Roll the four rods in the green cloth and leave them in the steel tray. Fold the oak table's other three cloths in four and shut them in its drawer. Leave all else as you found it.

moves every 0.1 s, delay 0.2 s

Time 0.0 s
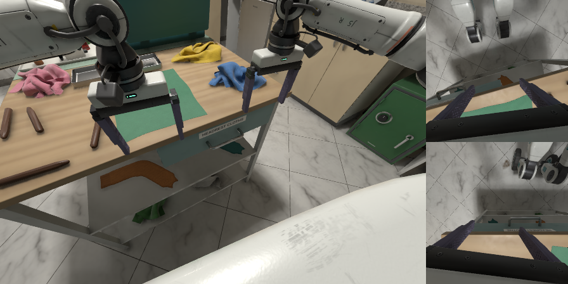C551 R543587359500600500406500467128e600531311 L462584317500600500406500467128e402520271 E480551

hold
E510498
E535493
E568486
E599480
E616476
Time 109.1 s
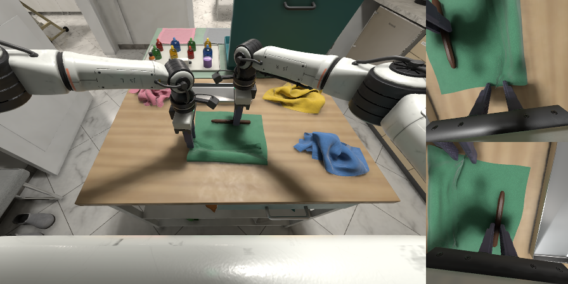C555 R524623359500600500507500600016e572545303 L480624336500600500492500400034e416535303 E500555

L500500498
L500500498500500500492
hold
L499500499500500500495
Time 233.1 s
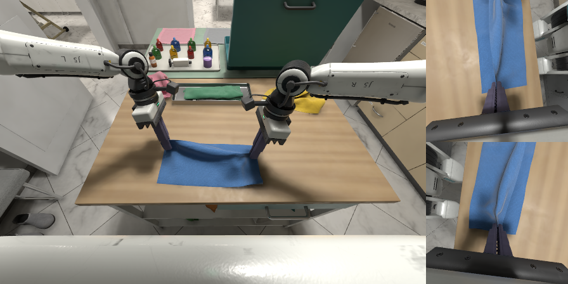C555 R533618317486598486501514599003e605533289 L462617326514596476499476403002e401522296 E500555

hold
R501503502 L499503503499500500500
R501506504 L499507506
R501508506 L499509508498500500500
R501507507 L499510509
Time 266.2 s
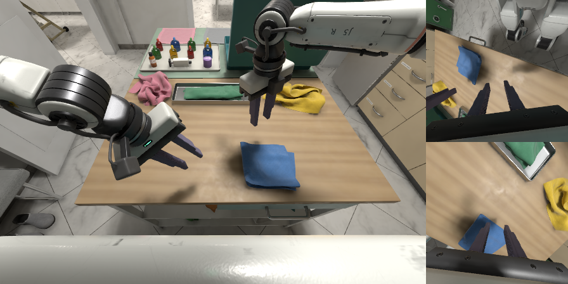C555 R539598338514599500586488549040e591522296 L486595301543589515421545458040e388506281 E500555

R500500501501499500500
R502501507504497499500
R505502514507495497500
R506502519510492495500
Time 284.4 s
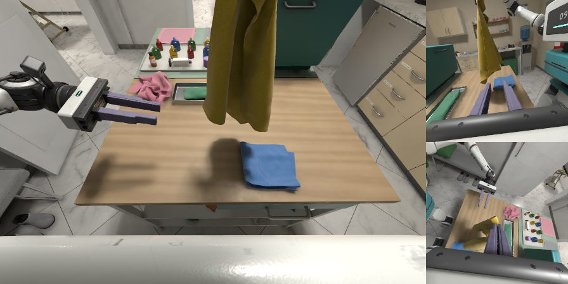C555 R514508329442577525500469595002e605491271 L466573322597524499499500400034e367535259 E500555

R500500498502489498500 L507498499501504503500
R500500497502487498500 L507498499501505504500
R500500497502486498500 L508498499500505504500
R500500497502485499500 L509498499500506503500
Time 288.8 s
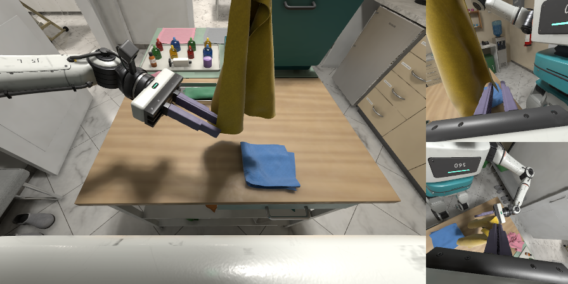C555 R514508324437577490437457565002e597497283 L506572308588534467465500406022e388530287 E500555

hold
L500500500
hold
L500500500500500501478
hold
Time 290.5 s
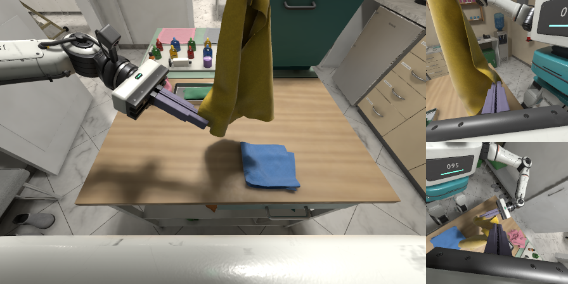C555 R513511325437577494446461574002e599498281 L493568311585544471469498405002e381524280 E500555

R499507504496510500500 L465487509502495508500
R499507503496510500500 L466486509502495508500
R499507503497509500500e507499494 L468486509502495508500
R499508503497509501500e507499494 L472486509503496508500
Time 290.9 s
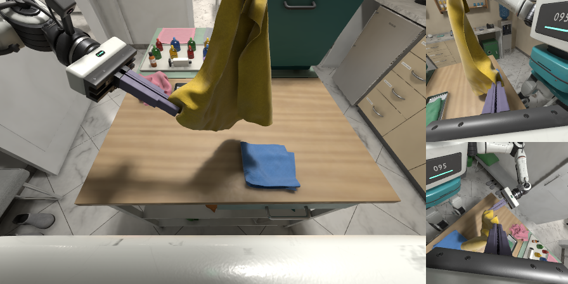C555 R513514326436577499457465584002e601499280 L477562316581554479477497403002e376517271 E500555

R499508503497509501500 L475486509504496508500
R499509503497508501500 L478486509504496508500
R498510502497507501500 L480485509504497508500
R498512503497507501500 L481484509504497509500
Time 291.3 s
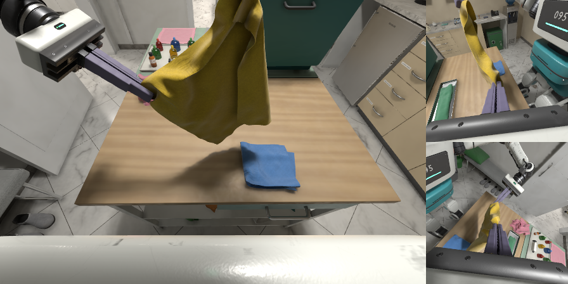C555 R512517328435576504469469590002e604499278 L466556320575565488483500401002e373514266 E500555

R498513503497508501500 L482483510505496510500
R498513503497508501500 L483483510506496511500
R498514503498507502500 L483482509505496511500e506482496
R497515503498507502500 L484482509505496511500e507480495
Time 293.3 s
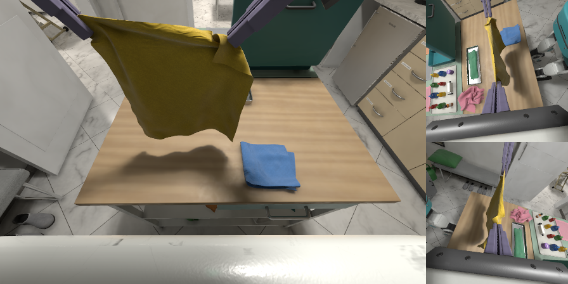C555 R508535331433573516501479598002e611505275 L445533332538591519499520402002e380495260 E500555

hold
hold
hold
hold
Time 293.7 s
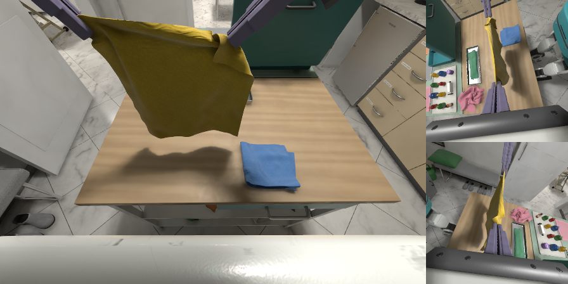C555 R508535331433573516501479598002e611505275 L445533332538591519499520402002e380495260 E500555

hold
hold
hold
hold
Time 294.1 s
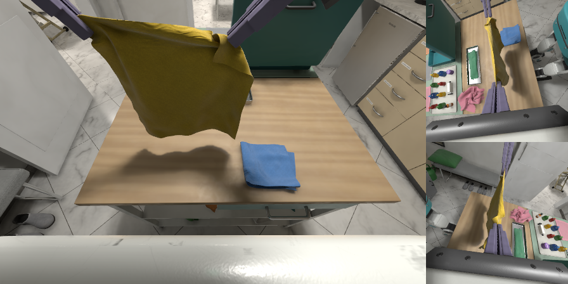C555 R508535331433573516501479598002e611505275 L445533332538591519499520402002e380495260 E500555

hold
hold
hold
hold
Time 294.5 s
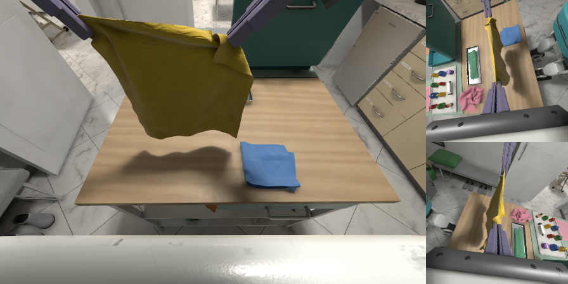C555 R508535331433573516501479598002e611505275 L445533332538591519499520402002e380495260 E500555

hold
hold
hold
hold
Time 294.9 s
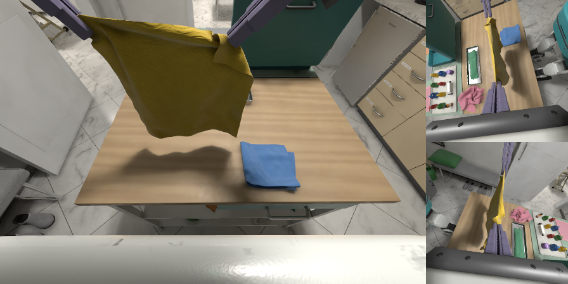C555 R508535331433573516501479598002e611505275 L445533332538591519499520402002e380495260 E500555

hold
hold
hold
hold
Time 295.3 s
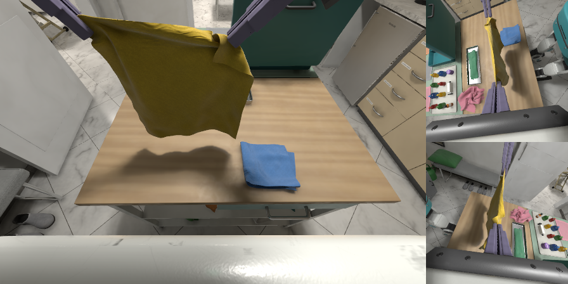C555 R508535331433573516501479598002e611505275 L445533332538591519499520402002e380495260 E500555

hold
hold
hold
hold
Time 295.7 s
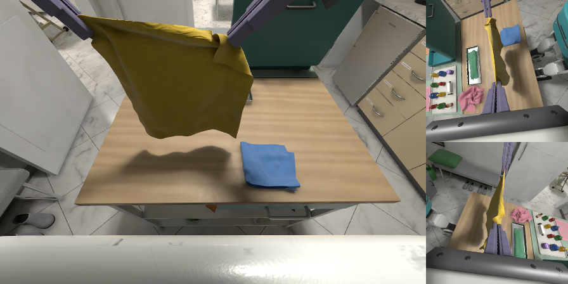C555 R508535331433573516501479598002e611505275 L445533332538591519499520402002e380495260 E500555

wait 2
R499502510503500500500e497497501 L498502509503500500500
R498504520506500499500 L496504520506500500500
R496505526507501498500 L495506527508500500500
R496505530508501498500 L495506530509500500500
R496506531509501499500 L495506531509500500500e501502505
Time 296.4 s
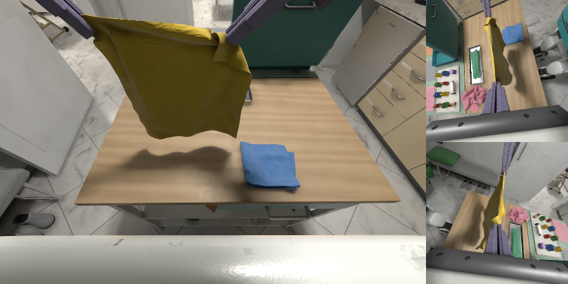C555 R508536337434572520500474596002e608504277 L444534338538589524499526403002e380496262 E500555

R497507529509501499500 L495507529509500500500
R498508522507501499500 L496508522507499500500
R498508515505501499500 L497509515505499500500
R499510506 L498511506
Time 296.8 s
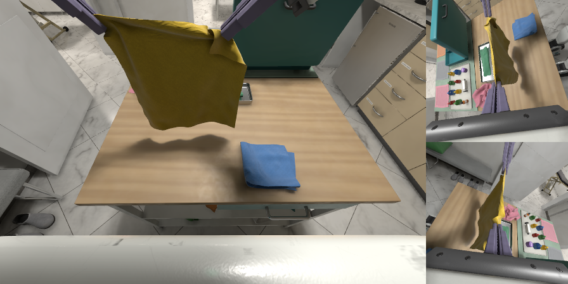C555 R506540349435570529501462593002e605506281 L442537350538586534499538407002e380498264 E500555

R501513499 L499513499
R501515494499500500500 L500515494500500500500
R501517491 L500516491499500500500
R500518489499500500500 L499518489498500500500
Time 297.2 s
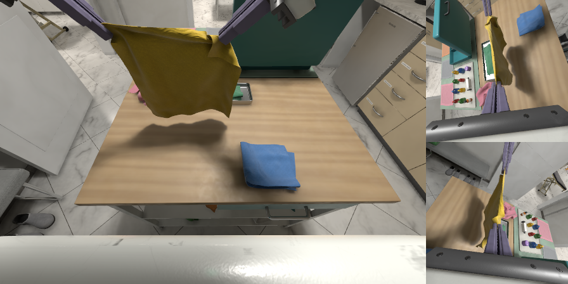C555 R506545351436570532501459591002e606508282 L442543352538585537499541409002e378500263 E500555

R500519488498500500500 L499519487
R501519487 L500518486498500500500
R501517486498500499500e505500495 L500517486
R501515485498500499500e505499495 L500516485498500500500
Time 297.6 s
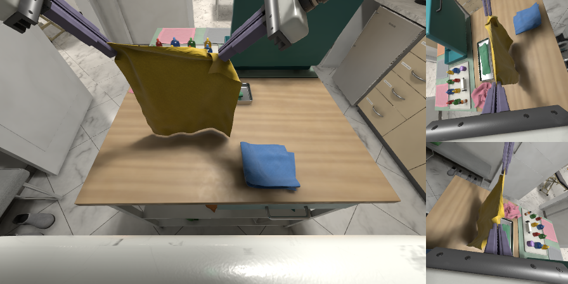C555 R506553347436570530501461592002e609510280 L442551347538586536499539408002e375504261 E500555

R500514484498500500500e506501495 L499514484498500500500e492511493
R501515482498500500500 L500513482498500500500
R501514480497500500500 L500514480498500500500
R501514477497500499500 L500513477497500500500
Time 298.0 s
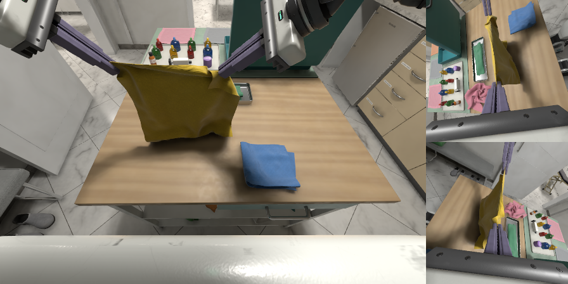C555 R506560340436571528501464593002e612511278 L442558340537587533499536407002e371508258 E500555

R501514476497500499500 L499513476497500500500
R500513475497500500500 L500513475497500500500
R500513475497500500500 L500513475497501500500
R501512475497500499500 L500512475497501500500
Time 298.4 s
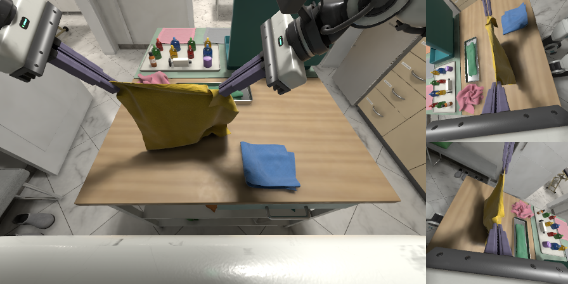C555 R506566329436572525501468595002e615512275 L442564330537588530499533406002e367513252 E500555

R501511475497500499500e505498494 L500511475496500500500
R501512476497500500500e504498494 L500511476496500500500e494515490
R500513477496500500500 L499512477497500500500e494516489
R500512478496500499500 L499512478497500500500
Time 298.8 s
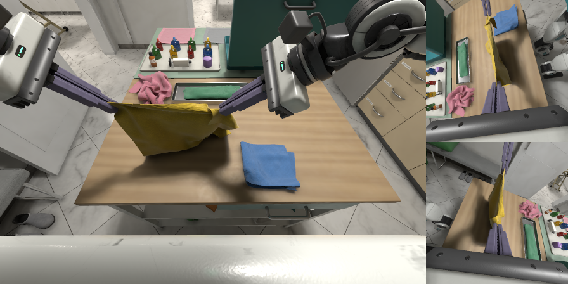C555 R505571318436573522501472596002e617512272 L442569319537589526499528404002e364520247 E500555

R501511478497500499500 L500511478496500500500
R501512478497500500500 L500512478496500500500
R500512478496500500500 L500512478496500500500
R500512478496499499500 L500512478496500500500
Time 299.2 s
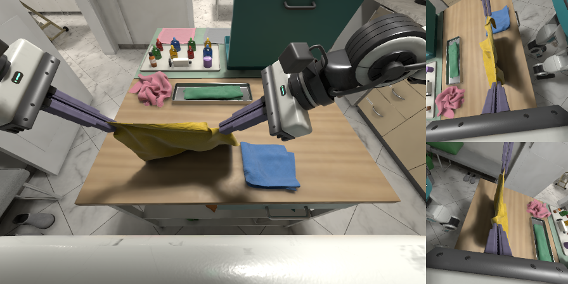C555 R505577308436574519501476597002e618512271 L442575309538590521499524403002e362526243 E500555

R501512478496499499500 L500511478496500500500
R501511480496500500500 L500510480496500500500
R501509482496500500500 L500509482496500500500
R500508485497500500500e500499499 L499508485497500500500
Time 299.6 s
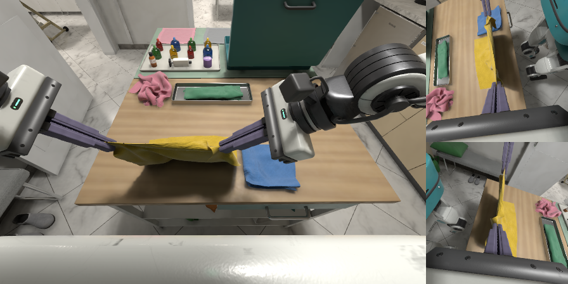C555 R505582299436575514501482598002e619514270 L441580299537591517499518402002e361531238 E500555

R500506488498500500500 L499506488498500500500
R500503493 L500503493
R501501498 L500500498499500500500
hold
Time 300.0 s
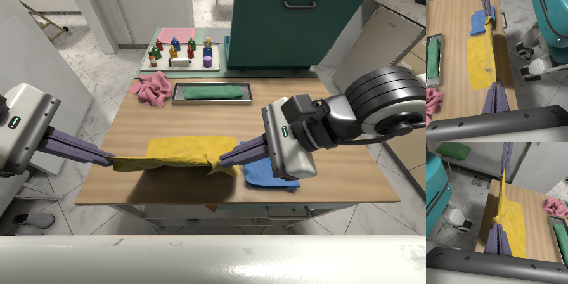C555 R505584293435575512501486599002e620514270 L441583293538592513499515401002e361534235 E500555

hold
L500500500
hold
hold
hold
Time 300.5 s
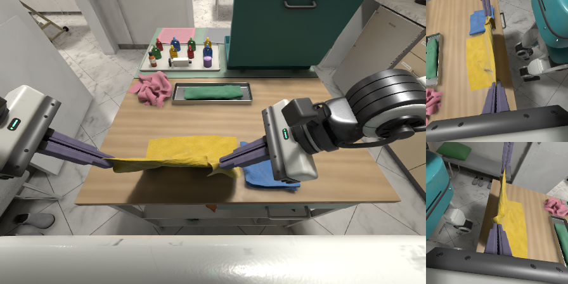C555 R505585293435575511501486599002e620514269 L441583293537592513499514401002e361534235 E500555

R500501501 L500500501
R501505505498500499500 L500504505498500501500
R502509509495500498500 L500509510496500502500
R502512513494500498500 L501512514494500503500
R502513516494501498500 L502513515493500503500
R502514517494501498500 L503514516494500503500
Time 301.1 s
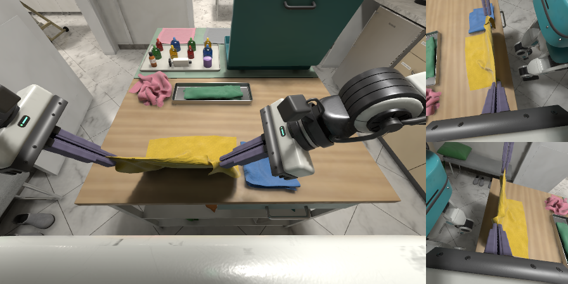C555 R506587295436577508501491600002e618516272 L442585296535593509499510400002e362528243 E500555

R502515518494500498500 L502515517494499503500
R503515519495500498500 L501515519494499503500
R503515519495500498500 L502515520495500503500
R502515520496500497500 L502516520495500504500
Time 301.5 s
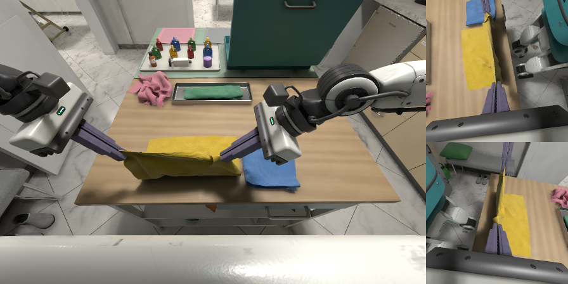C555 R506594303439579500501500600002e615520278 L443592304531595499499499400002e367520256 E500555

R502515521497500496500 L501516521495500504500
R502516522497500496500e486504514 L501517521495500504500
R502516521497500497500e486505513 L502518521496500504500
R502518520497500496500 L501519520495501504500
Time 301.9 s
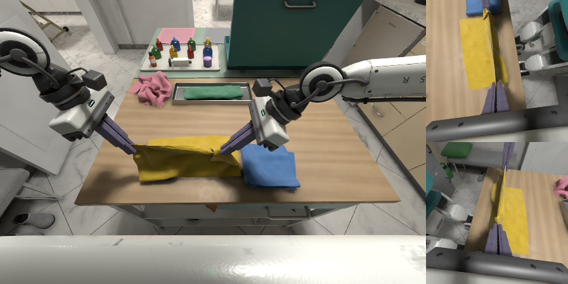C555 R507601312442581495501506600002e610523284 L444599313525596491499491400002e375517270 E500555

R502519520496500496500 L501520519494501504500
R502520520496500496500 L501521519495501504500
R502520519497500496500 L501522519495501504500
R501518517497500497500 L501520517496500504500
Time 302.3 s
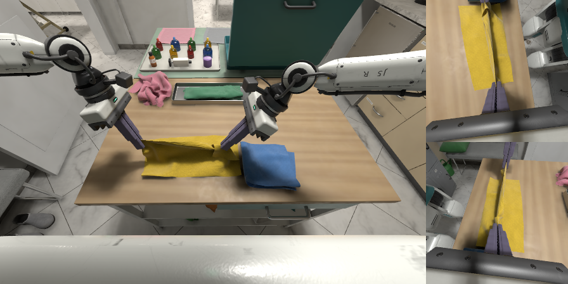C555 R508609321447584489501513599002e603528290 L444608322518597482499482402002e385519283 E500555

R501516516497500498500 L500518515497500503500
R501514514497500499500 L500516512498500501500
R501512511 L500515510498500500500
R501510509498500500500 L500512509
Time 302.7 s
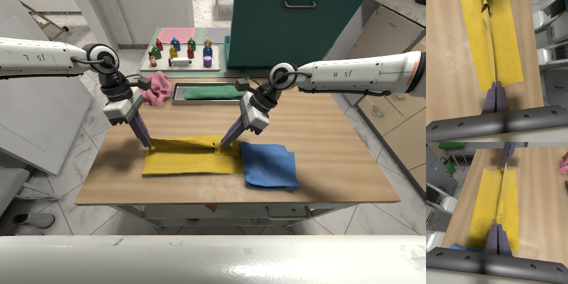C555 R509617328450585485501518598002e597533294 L445617329514596476499476403002e393523291 E500555

R501508507 L500509507
L500505504500500500500
R501503501
R501503501
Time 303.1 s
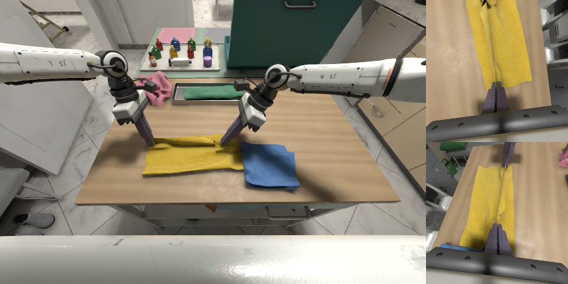C555 R509620332449584482501521598002e594536296 L445622332514596474499474403002e396527294 E500555

hold
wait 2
R501499501500500499514 L499499501500500500514
R501496501500500499524 L499498501500500500524
R500496501 L500498500
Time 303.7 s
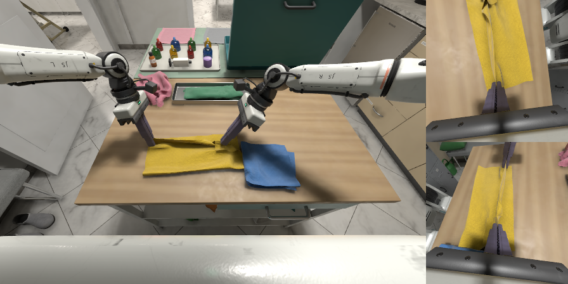C555 R509620332450585482501521598002e594536296 L445621332514596474499474403002e396527294 E500555

hold
hold
hold
hold
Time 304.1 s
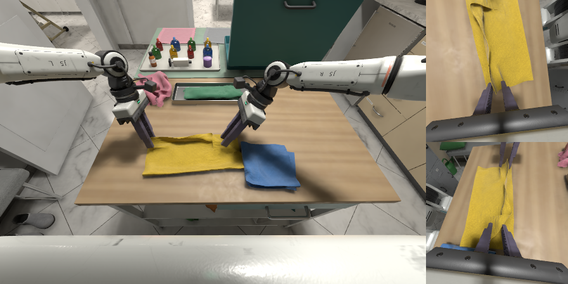C555 R509619332450585482501521598026e594536296 L445621332514596474499474403026e396526293 E500555

R500499500 L500499501500500500503
R501495501502500498500 L499495502502500500500e500492499
R503491502504499496504 L498489504504500500504e496490496
R504488503505499493500 L497485505505500500500e493489493
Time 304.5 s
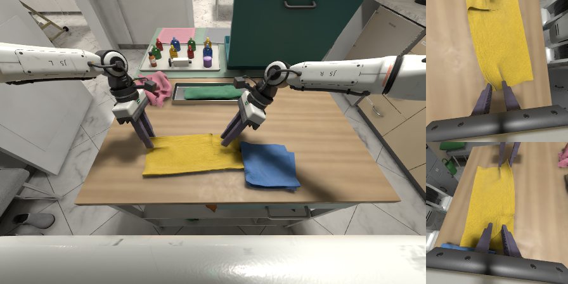C555 R509618332451586483501520598026e594534296 L445620333514596476499475403029e396525293 E500555

R503486503505499492507 L496483506505500500504
R503485503505499492500 L496482507506500500500
R504486504505499492509 L497483507506500500503
R503487503504499493500 L498485505505500500500
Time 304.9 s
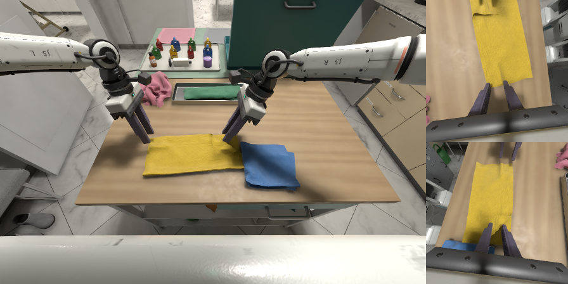C555 R511612334461592489501512599033e592526296 L443613336514598484499484401037e392520290 E500555

R503490502503499495500 L498488504504500500500
R502495501502500497500 L499494502
R501499501501500499500
hold
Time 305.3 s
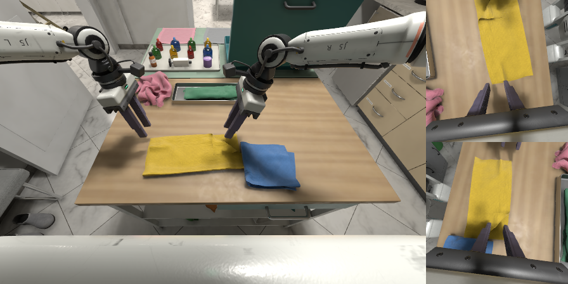C555 R513608335469595494501507600035e590520296 L442608337514598490499490401040e390518287 E500555

hold
R511500494501500498506e505492496 L500500500
R523500487502500495512
R532500483502500494500
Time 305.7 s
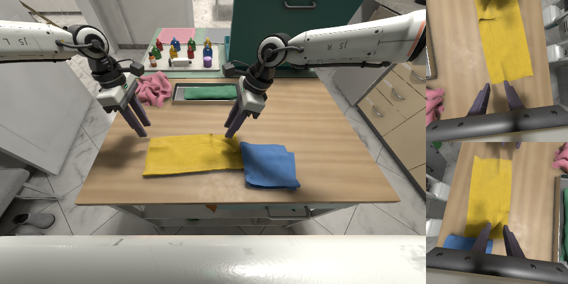C555 R514608334470595494501506600035e591519295 L443608337514598489499489401040e390518287 E500555

R537500481502499493519
R539500480503499492500
R540500479502500492506
R539500480501500492500
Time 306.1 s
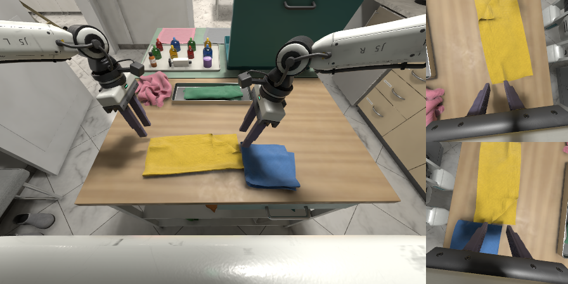C555 R530608326480598499501502600054e601513288 L442608337514598489499489401040e390518287 E500555

R536501482501500493503e522501482
R533503483500500493500e522508484
R532506484500500494504e521513485
R530511485500500494500e517512487
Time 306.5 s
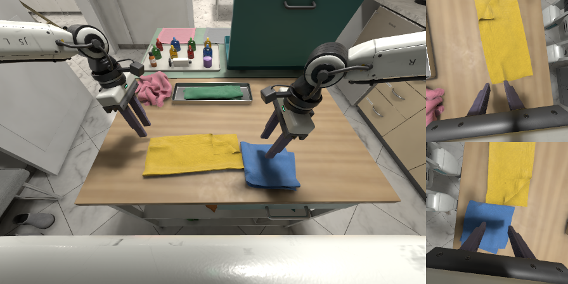C555 R546608317491600500501500600063e611514279 L442608337514598489499489401040e390518287 E500555

R528515486499500494503e514512489
R523516489499500495500e511513492
R516516493500500497500e509514494
R508517497e505515498
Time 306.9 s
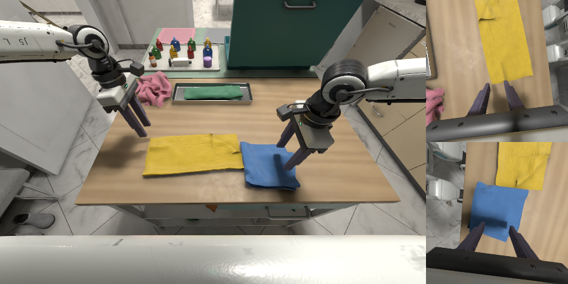C555 R558614311499600500501500600070e618520274 L443608337514598489499489401040e390518287 E500555

R503518499e501513502
R501517500
R501514500
R501508500
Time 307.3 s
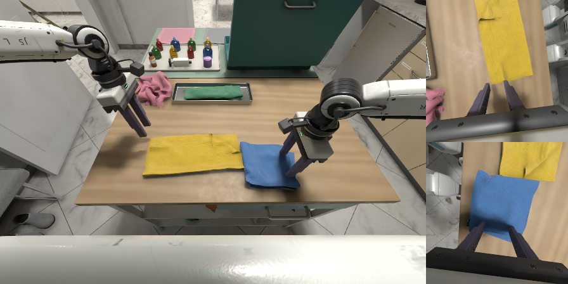C555 R560622310500600500501500600070e619525274 L443608337514598489499489401040e390518287 E500555

hold
hold
hold
R508502500
R517502500
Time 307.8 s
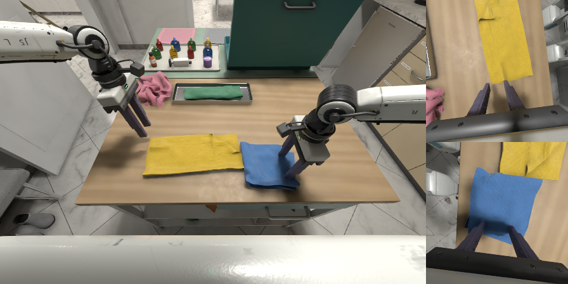C555 R560624310500600500501500600070e619526274 L443608337514598489499489401040e390518288 E500555

R523502500e512507484
R527502499e514511480
R531502499e515510477
R533502500
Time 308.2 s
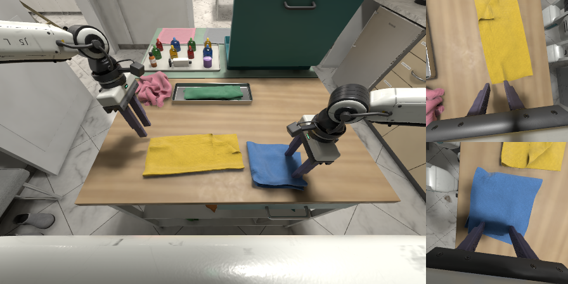C555 R569623310500600500501500600070e625528267 L443608337514598489499489401040e390518287 E500555

R534503500
R536502500
R536502499
R536503499
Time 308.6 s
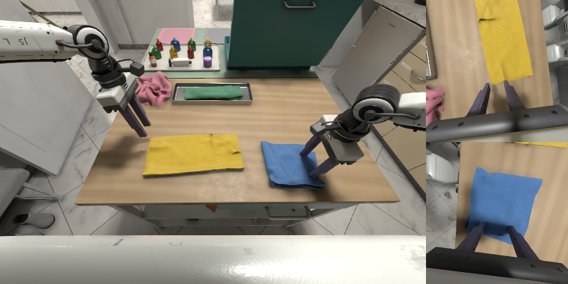C555 R583623310499600500501500600070e630531256 L443608337514598489499489401040e391518287 E500555

R534502499
R533502500
R530503500
R527502499
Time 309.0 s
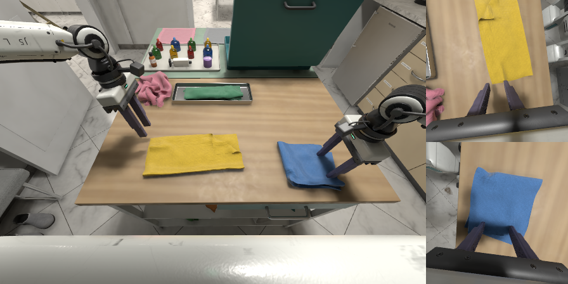C555 R598623310499600500501500600070e633533247 L443608337514598489499489401040e390518287 E500555

R523502499
R518501500
R510493500
R502484500
